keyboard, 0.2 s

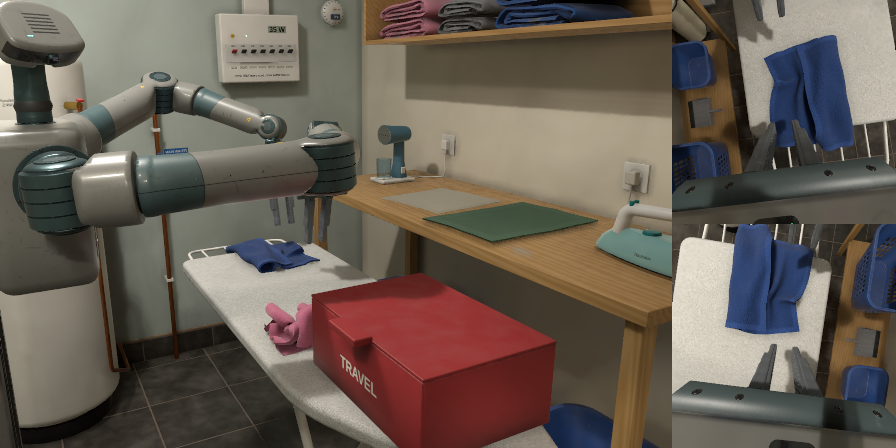R -58 408 1423, -11 97 20, 89 1 46, 27. L -150 413 1616, 11 97 -23, -89 0 -45, 30. Base. Camera 1369, 0 25 97, 100 2 0

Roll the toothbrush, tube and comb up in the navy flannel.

R> a6 f7 w16 L> d3 f6 q1
